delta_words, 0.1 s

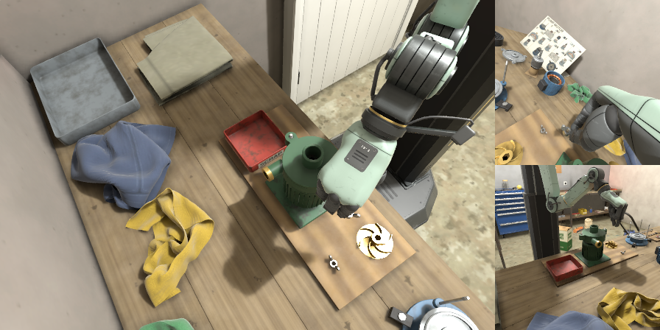R 130 556 204, -5 100 -5, -66 -7 -74, 0, tips 19 45 149, 23 62 150, 8 53 77, -13 50 68. Camera 756, -7 88 47, 100 8 0

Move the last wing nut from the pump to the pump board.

R right 7 down 37 near 33 cw 4t502509497i501490497m500500498r499502499
